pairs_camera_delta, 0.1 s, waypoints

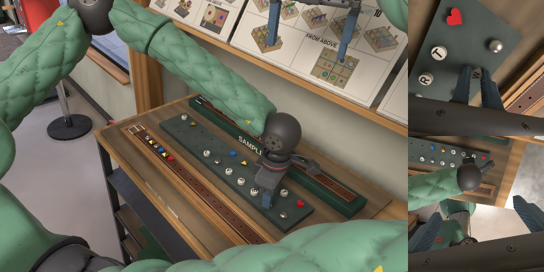R 177 -159 594, -1 80 59, 88 29 -37, 110. L 163 161 858, -1 80 59, -53 50 -68, 17. Camera 683, 1 -80 -59

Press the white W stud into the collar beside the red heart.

R: position x=+1 y=+0 z=+0 rotation rx=+0.0 ry=+0.0 rz=-0.1 | L: position x=+0 y=-3 z=-2 rotation rx=+0.1 ry=+0.1 rz=-0.1 grip=-17
